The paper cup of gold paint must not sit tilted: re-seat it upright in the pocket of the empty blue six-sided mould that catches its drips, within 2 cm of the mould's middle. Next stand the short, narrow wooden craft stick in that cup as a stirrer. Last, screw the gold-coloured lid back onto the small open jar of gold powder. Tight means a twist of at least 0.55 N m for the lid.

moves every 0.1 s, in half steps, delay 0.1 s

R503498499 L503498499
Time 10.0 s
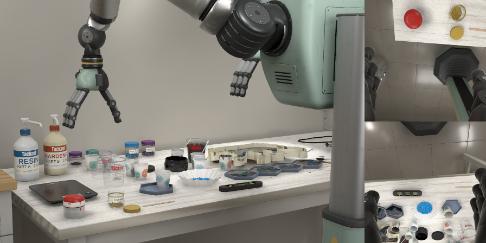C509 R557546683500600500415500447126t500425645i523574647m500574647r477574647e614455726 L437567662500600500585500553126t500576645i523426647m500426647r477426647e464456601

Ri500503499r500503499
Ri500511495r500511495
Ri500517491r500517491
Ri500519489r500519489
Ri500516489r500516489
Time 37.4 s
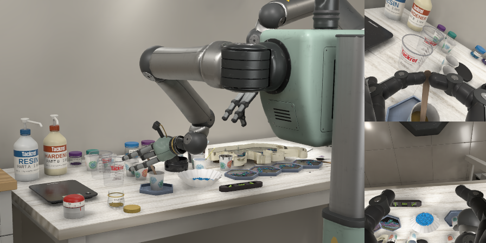C509 R557569683500600500415500447084t500448645i523602629m500550647r477602629e614478725 L469606737427526563555467577003t500513629i523413641m500493631r477423645e484527661

L510528498e508518506
L505516498500502500500e506504505
hold
hold
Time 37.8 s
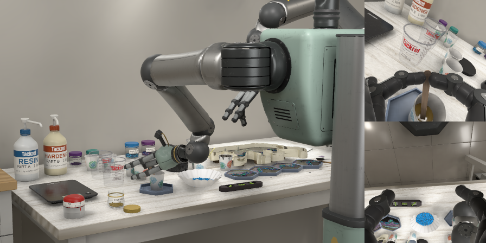C509 R557569683500600500415500447084t500448645i523602629m500550647r477602629e614478725 L470613737427526564555467577003t500513629i523413641m500493631r477423645e484532661

hold
hold
Lm500507496
Lt500501505i500502501m500500504
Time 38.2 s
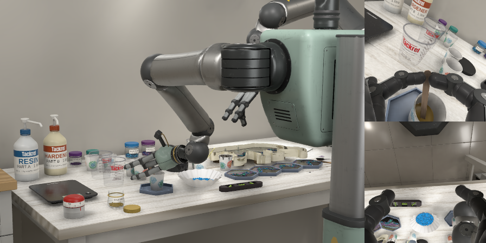C509 R557569683500600500415500447084t500448645i523602629m500550647r477602629e614478725 L470612737428526564555467576003t500513629i523413641m500493631r477423645e484531661

Lt500520516i500505503m500477516r500501501
Lt500546519i500506503m500452518r500503501
Lt500555511i500506502m500441510
Li500505502m500462502
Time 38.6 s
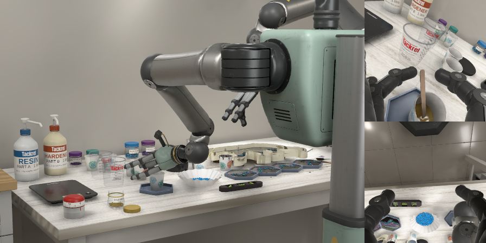C509 R557569683500600500415500447084t500448645i523602629m500550647r477602629e614478725 L470612737428526564555467576061t500540647i523419644m500461650r477424646e484531661

Lt500524498i500506502m500480497
Lt500510498m500489497
Lt500506498
L504494497t500502498i500503500m500498498r500503500
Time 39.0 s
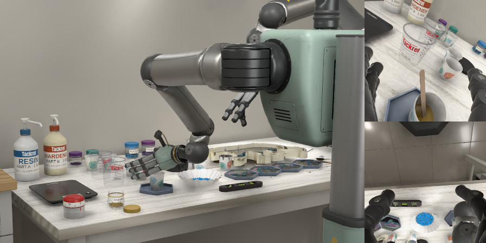C509 R557569683500600500415500447084t500448645i523602629m500550647r477602629e614478725 L470612737428526564555467576123t500572647i523425646m500431648r477426646e484531661

L504478497t500498498i500506500m500504499r500506500e489496490
L502460496t500493499i500508500m500508499r500509500e473494478
L499440484496498494500t500491500i500510500m500510500r500510500e451490458
L498430472491496487500t500490500i500510500m500510500r500510500e445488449
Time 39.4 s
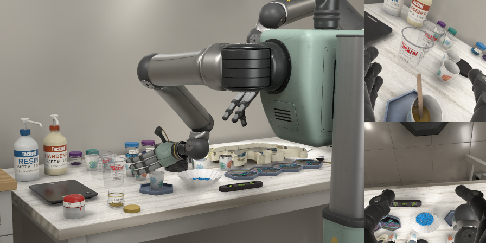C509 R557569683500600500415500447084t500448645i523602629m500550647r477602629e614478725 L470608737428527564555467577119t500570645i523432647m500433647r477432647e481531659

L495444460486494478500t500491500i500510500m500510500r500510500e453474455
L496470449483494472500t500493500i500510500m500511500r500510500e466450465
L496486445481492471500t500494500i500511500m500511500r500511500e477434473
L493494446481492471500t500494500i500511500m500510500r500511500e479430470
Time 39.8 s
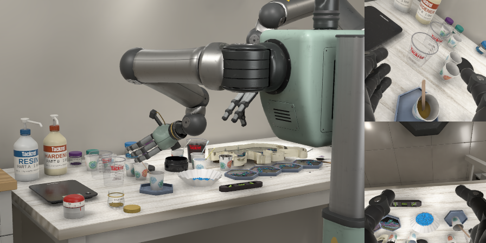C509 R557569683500600500415500447084t500448645i523602629m500550647r477602629e614478725 L469598729431544558547466582096t500559645i523444647m500446647r477445647e471525648

L493496446480492468500t500493500i500504500m500505500r500505500e480426464
L494498444480492468500t500492500i500504500m500504500r500504500e482434460
L496496445480492468500t500491500i500503500e475460450
L493496446480492468500t500500499m500503500r500503500e470480443
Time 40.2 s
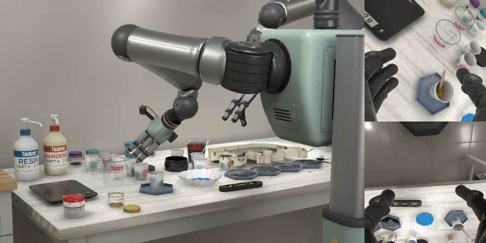C509 R557569683500600500415500447084t500448645i523602629m500550647r477602629e614478725 L467598715442568544533470590079t500551646i523453647m500455647r477454647e465508637

L493498446480492468500t500502499i500501500m500501500r500501500
L493498446480492468500t500499500i500501500
L492498447480492468500t500499500
L492498447480492468500t500495500i500502500m500502500r500502500
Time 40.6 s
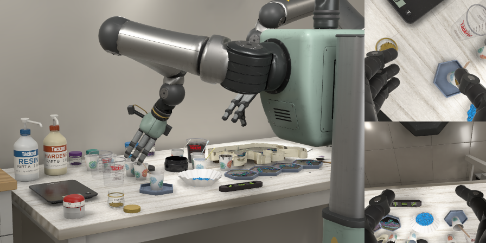C509 R557569683500600500415500447084t500448645i523602629m500550647r477602629e614477726 L466598703459586530521477595076t500550645i523455647m500456647r477456647e458506624

L493500446479492470500t500498500i500501500m500499500r500501500e489484459
L492500447479494470500t500498500m500501500e494478466
L492506447480492468500t500495500i500502500m500502500r500502500
L492518447482492469500t500498500i500500499m500499500r500499500
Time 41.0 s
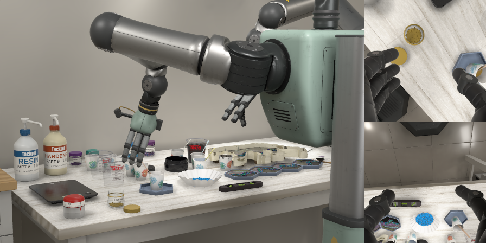C509 R557569683500600500415500447084t500448645i523602629m500550647r477602629e614478725 L465598693476596516512487598074t500548645i523456647m500457647r477457647e457504617

L493542450483494472500i500499500m500499500r500499500
L492564456483494476500i500499500
L497580474489496486500
L502584492
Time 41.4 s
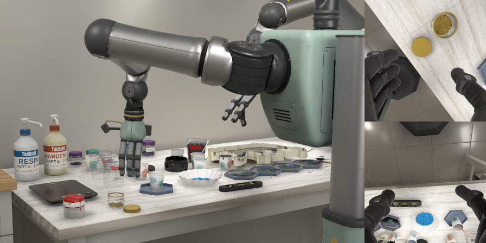C509 R557569683500600500415500447084t500448645i523602629m500550647r477602629e614478725 L463608682497600502505498600071t500546645i523456647m500457647r477456647e454509612

L503568499500500500500
L503544499
L503520499
hold
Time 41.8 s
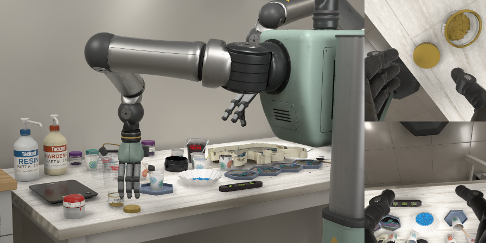C509 R557569683500600500415500447084t500448645i523602629m500550647r477602629e614478725 L463623681500600500505500600072t500546645i523456647m500457647r477456647e454517615

L503498499
hold
hold
hold
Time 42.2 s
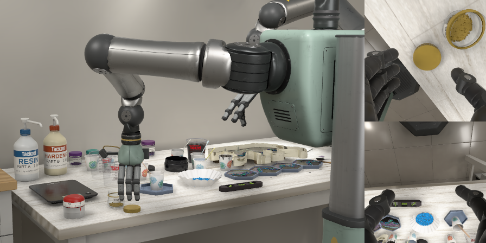C509 R557569683500600500415500447084t500448645i523602629m500550647r477602629e614478725 L463624681500600501505499600072t500546645i523456647m500457647r477456647e454517615

hold
L504498502
hold
hold
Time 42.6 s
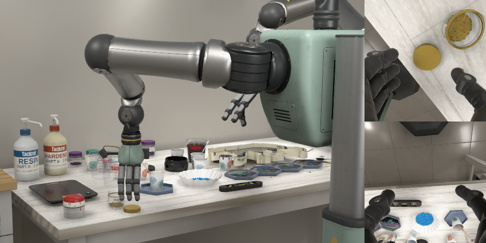C509 R557569683500600500415500447084t500448645i523602629m500550647r477602629e614478725 L463624681500600501505499600072t500546645i523456647m500457647r477456647e454518615

hold
L503510499t500497500i500503500m500502500r500503500
L503524499498500499500t500494500m500503500
L501530498t500499500i500501500m500501500r500501500
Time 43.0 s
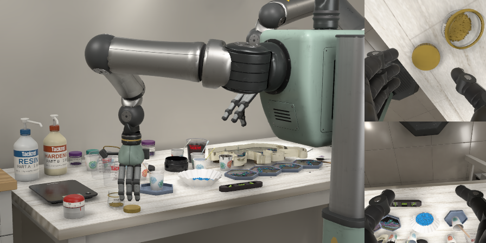C509 R557569683500600500415500447084t500448645i523602629m500550647r477602629e614478725 L463626681500600500505500600070t500545645i523457647m500457647r477457647e454519616

L501530498t500497500i500503500m500503500r500503500
L503530499t500495500i500505500m500505500r500505500
L503524499
L504512497t500495500i500505500m500505500r500505500
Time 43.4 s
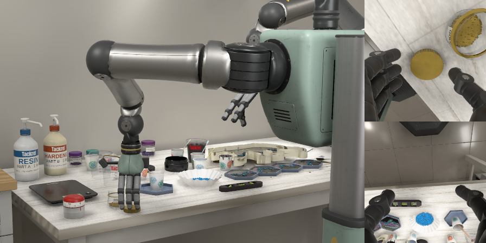C509 R557569683500600500415500447084t500448645i523602629m500550647r477602629e614478725 L463632681500600500505500600064t500541645i523460647m500460647r477460647e454522618

Lt500495500i500505500m500505500r500505500
Lt500495500i500505500m500505500r500505500
Lt500495500i500505500m500505500r500505500
Lt500495500i500505500m500505500r500505500
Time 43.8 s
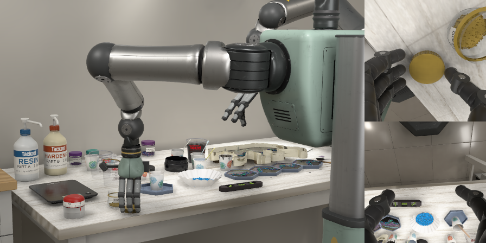C509 R557569683500600500415500447084t500448645i523602629m500550647r477602629e614478725 L463634681500600500505500600052t500536645i523466647m500466647r477466647e454523618

Lt500495500i500505500m500505500r500505500
L503504499t500499500i500505500m500501500r500505500
L503508499i500505500r500505500
L501508498i500505500r500505500
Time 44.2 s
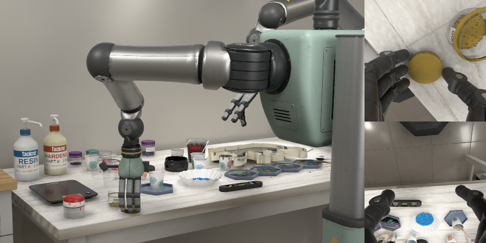C509 R557569683500600500415500447084t500448645i523602629m500550647r477602629e614478725 L463634681500600500505500600047t500533645i523471647m500468647r477472647e454523618

Li500505500m500501500r500505500
Li500505500m500501500r500505500
Li500505500r500501500
Li500502500
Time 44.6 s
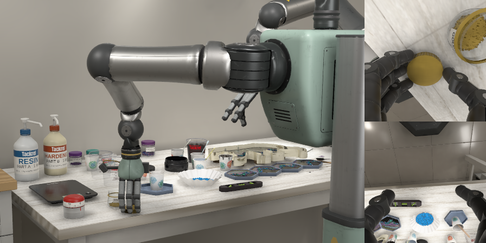C509 R557569683500600500415500447084t500448645i523602629m500550647r477602629e614478725 L463635681500600500505500600049t500534645i523477647m500467647r477477647e454523618

Lt500489498i500504499m500506499r500506499
Lt500478494i500509497m500511498r500511497
Lt500471490i500513495m500515496r500515495
Lt500473490i500513495
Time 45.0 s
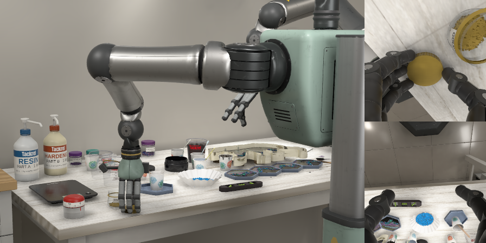C509 R557569683500600500415500447084t500448645i523602629m500550647r477602629e614478725 L463635681500600500504500600047t500532645i523479647m500468647r477477647e454523618

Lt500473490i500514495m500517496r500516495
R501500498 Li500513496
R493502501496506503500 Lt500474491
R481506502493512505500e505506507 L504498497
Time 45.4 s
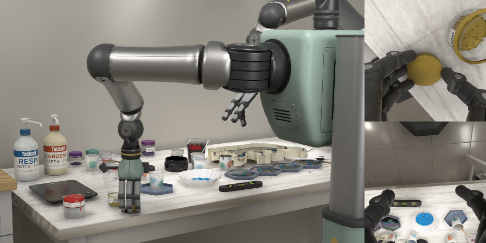C509 R557569683500600500415500448084t500448645i523602629m500550647r477602629e614478726 L463635681500600500504500600045t500531644i523479646m500468646r477478647e454523618

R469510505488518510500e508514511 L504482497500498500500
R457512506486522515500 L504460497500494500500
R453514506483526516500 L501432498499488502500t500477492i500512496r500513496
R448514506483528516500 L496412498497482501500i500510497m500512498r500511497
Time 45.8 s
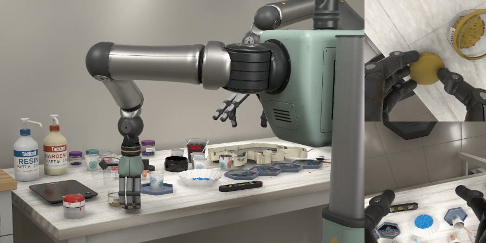C509 R550571684493600493409491459084t500448645i523602629m500550647r477602629e615481728 L463631681500600501502499600030t500522642i523486645m500475645r477485645e454522617

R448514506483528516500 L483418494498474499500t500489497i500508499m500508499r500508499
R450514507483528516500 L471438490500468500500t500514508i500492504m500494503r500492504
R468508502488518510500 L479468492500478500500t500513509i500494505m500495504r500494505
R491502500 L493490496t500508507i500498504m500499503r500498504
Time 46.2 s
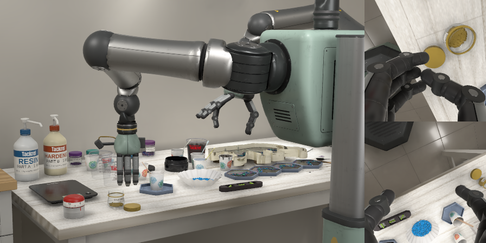C509 R537575685478596482405475483084t500448645i523602629m500550647r477602629e616492733 L458614680500600500481500598008t500509640i523492644m500483645r477492644e453515611

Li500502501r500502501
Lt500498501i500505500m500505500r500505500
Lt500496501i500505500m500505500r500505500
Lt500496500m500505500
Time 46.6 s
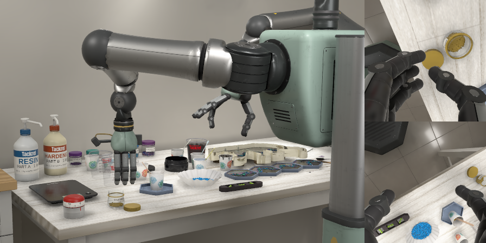C509 R536575685478596482405475484084t500448645i523602629m500550647r477602629e616492734 L458613679500600500480500598011t500513645i523492647m500485647r477492647e453515611

Lt500499500i500497500m500503500r500497500
L504502502500504500500t500505500i500491500m500498500r500491500
L508510506500510500500t500509500i500488500m500494500r500488500
L513518511497516501500t500511500i500487500m500490500r500487500
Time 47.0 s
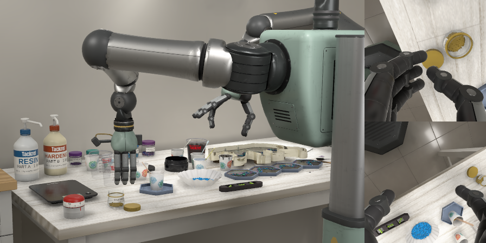C509 R536575685478596482405475484084t500448645i523602629m500550647r477602629e616492734 L458614680500600500482500598006t500512645i523492647m500488647r477492647e453515611

L515526514496522500500t500512500i500488500m500489500r500487500
L519530516496526500500t500512500i500488500m500488500r500488500
L519530516497526501500t500513500i500488500m500488500r500488500
L516524512497522501500t500513500i500488500m500488500r500488500
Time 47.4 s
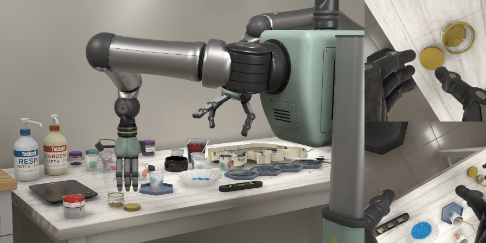C509 R536575685478596482405475484084t500448645i523602629m500550647r477602629e616492734 L461619683500600497497503600031t500524645i523477647m500476647r477476647e455517618

L512516508497516501500t500505500i500497500m500498500r500497500
L506508505500508500500t500500499m500501500
Lt500501500i500499500m500499500r500499500
Lt500505500i500494500m500494500r500494500
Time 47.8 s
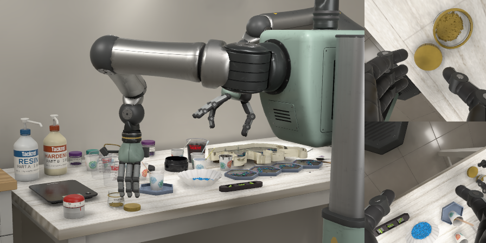C509 R536575685478596482405475484084t500448645i523602629m500550647r477602629e616492734 L463624685500600496510504599046t500533645i523469647m500469647r477469647e456519622

Lt500509500i500490500m500490500r500491500
Lt500508500r500492500
hold
Lt500503500
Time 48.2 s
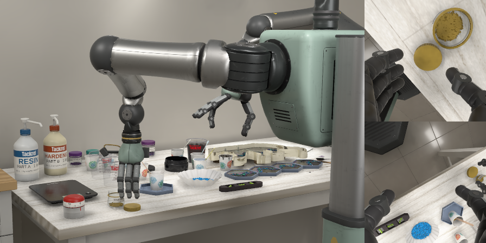C509 R536575685478596482405475484084t500448645i523602629m500550647r477602629e616492734 L463624685500600496510504599062t500540645i523460647m500460647r477461647e456519622

hold
hold
L503516499499502502500t500499500i500501500m500501500r500501500
L503532499t500498500
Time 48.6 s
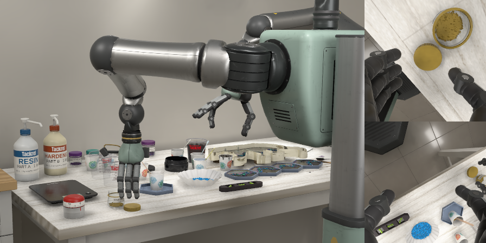C509 R536575685478596482405475484084t500448645i523602629m500550647r477602629e616492734 L463624685500600496510504599065t500542645i523459647m500459647r477459647e456519622

L503538499t500493500i500503500m500503500r500503500
L503534499t500499500i500501500m500501500r500501500
L504532497i500501500m500501500r500501500
L503524499
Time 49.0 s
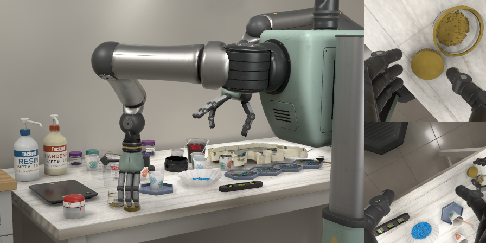C509 R536575685478596482405475484084t500448645i523602629m500550647r477602629e616492734 L463632685499600495511505599060t500539645i523461647m500461647r477461647e456523624

L501514498t500501500
hold
hold
R500500500
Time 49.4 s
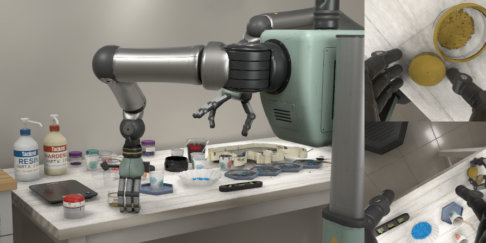C509 R536575685477596482405474484084t500448645i523602629m500550647r477602629e616492734 L463635685499600496511504599061t500539645i523461647m500461647r477461647e457525625

L501502498t500502500
L502500501
L501496503t500499501i500502500m500502500r500502500
R503498499 Lt500495501i500505500m500505500r500505500
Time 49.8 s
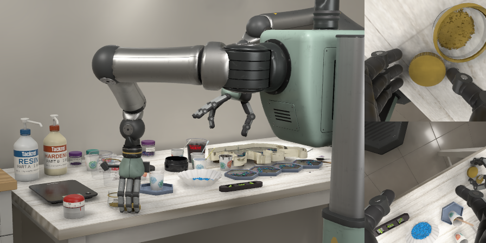C509 R536575685478596482405475484084t500448645i523602629m500550647r477602629e616492734 L463635685499600496511504599060t500539645i523461647m500461647r477461647e457525625

Lt500495500i500505500m500505500
Lt500495500i500505500m500505500r500505500
Lt500495500i500505500m500505500r500505500
L503498499t500495500i500505500m500505500r500505500
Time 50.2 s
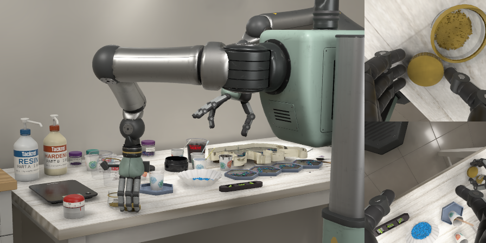C509 R536575685478596482405475484084t500448645i523602629m500550647r477602629e616492734 L463635686499600496511504599052t500535645i523466647m500466647r477466647e457525625

Lt500499500i500505500m500501500r500505500
Li500506500r500506500
Li500506500r500506500
Li500506500r500506500
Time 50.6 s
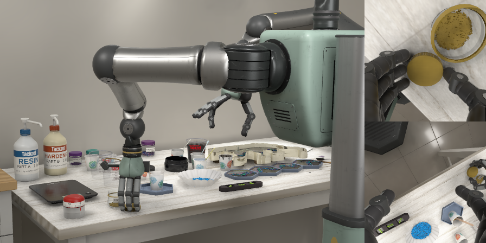C509 R536575685478596482405475484084t500448645i523602629m500550647r477602629e616492734 L463635686499600495511505599050t500534645i523473647m500467647r477473647e457525625

Li500506500r500506500
Li500506500r500506500
Li500506500r500501500
Lt500493499i500502499m500503499r500503499
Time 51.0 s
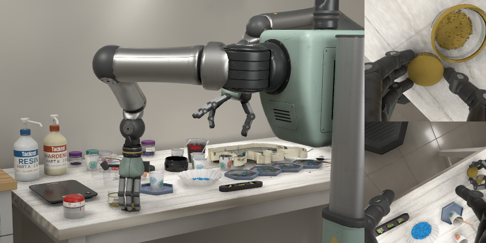C509 R536575685478596482405475484084t500448645i523602629m500550647r477602629e616492734 L463635685499600495511505599050t500535645i523479647m500467647r477478647e457525625

Lt500482495i500506497m500508498r500508497
Lt500473491i500511495m500513497r500513495
Lt500472490i500513495m500514497r500514495
Lt500473491i500513496m500515497r500515495
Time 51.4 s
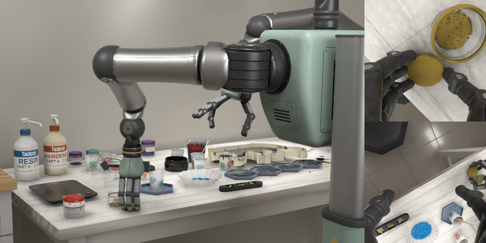C509 R536575685478596482405475484084t500448645i523602629m500550647r477602629e616492734 L463635686499600495511505599046t500532644i523480646m500468646r477478647e457525625

hold
hold
hold
hold
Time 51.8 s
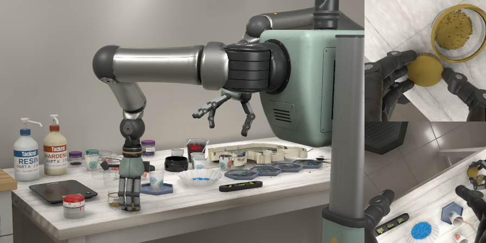C509 R536575685478596482405475484084t500448645i523602629m500550647r477602629e616492734 L463635686499600495511505599045t500531644i523480646m500468646r477478647e457525625

hold
L503500499
L503504499
hold
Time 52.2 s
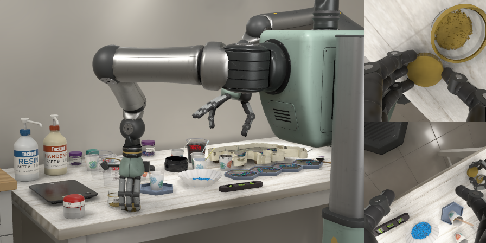C509 R536575685478596482405475484084t500448645i523602629m500550647r477602629e616492734 L463635686499600495511505599045t500531644i523480646m500468646r477478647e457525625

hold
hold
hold
hold
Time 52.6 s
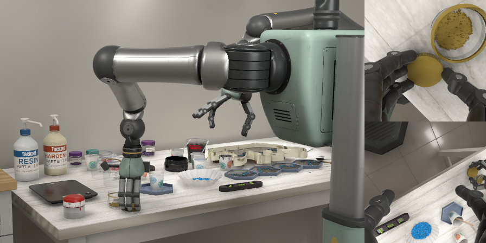C509 R536575685477596482405475484084t500448645i523602629m500550647r477602629e616492734 L463635686499600496511504599045t500531644i523480646m500468646r477478647e457525625

L503492499
L503482499
L501470498500498500500
L501458498500494500500
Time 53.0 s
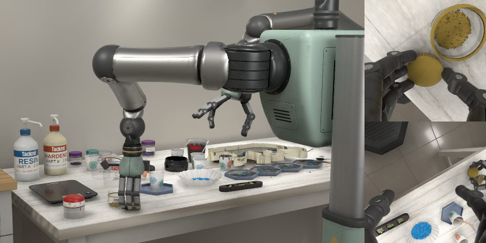C509 R536575685478596482405475484084t500448645i523602629m500550647r477602629e616492734 L463633686499600495511505599045t500531644i523480646m500468646r477478647e457523624

L501434498500488500500e499464493
R501498498 L499416497500484500500
R493502501496506503500 L486422493500474500500
R483506503493512505500 L471442486500466500500e499468484
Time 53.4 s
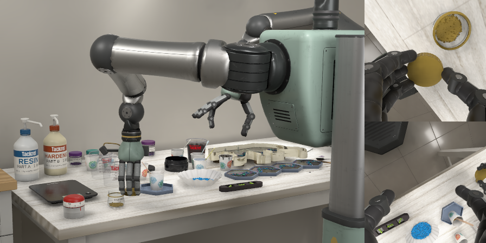C509 R536575685477596482405474484084t500448645i523602629m500550647r477602629e616493734 L462618685500600496500504600045t500531644i523480646m500468646r477478647e455515620

R469510505488518510500 L461464483498464499500e500470487
R456512503485522513500 L456476481498464499500
R451516505484526514500 L456484481500462500500
R449516504483528516500 L456486481500462500500
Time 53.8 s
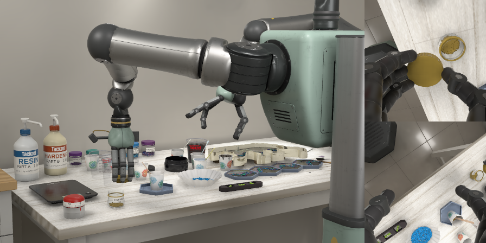C509 R527577686467592477406467501084t500448645i523602629m500550647r477602629e616500737 L453611682501600496472505596045t500531644i523480646m500468646r477478647e455511615

R449516504482528518500 L456486481499464502500
R449516504482528518500 L456484481499464502500
R448516506483530516500e497548510 L457484479500462500500
R448516506483528516500e496546507 L456486481500462500500
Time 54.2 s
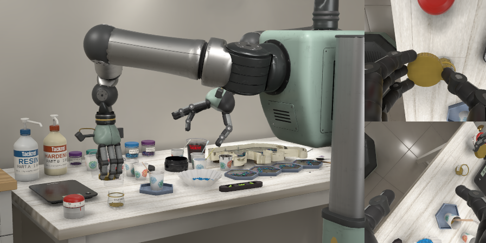C509 R516581687453584474412458523084t500448645i523602629m500550647r477602629e616509739 L443608678502600496449505586045t500531644i523480646m500468646r477478647e454512612

R449516504483528516500e494546504 L456486481499462502500
R452518503483528516500 L457486479499464502500e501492494
R452514503483526516500 L458486482500466500500e503486499
R456512503486524515500 L461486483500468500500e502492501
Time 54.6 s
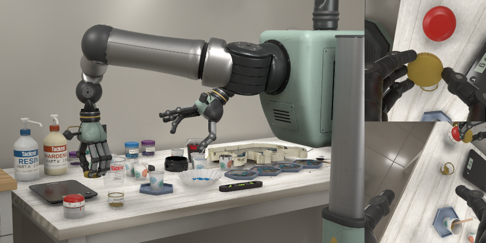C509 R502585688437574475426453549084t500448645i523602629m500550647r477602629e614521739 L432605673503600497425504566045t500531644i523480646m500468646r477478647e453510609

R468510502489520513500 L471488486500474500500
R479506501491514509500 L482492491499482502500
R491502500 L494496495
R500500500 L501496498
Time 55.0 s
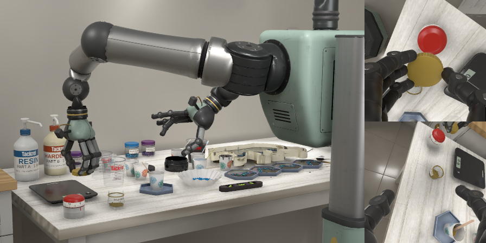C509 R495587689429567478437453561084t500448645i523602629m500550647r477602629e613527739 L426604671504600497415505552045t500531644i523480646m500468646r477478647e453510608

hold
hold
hold
hold
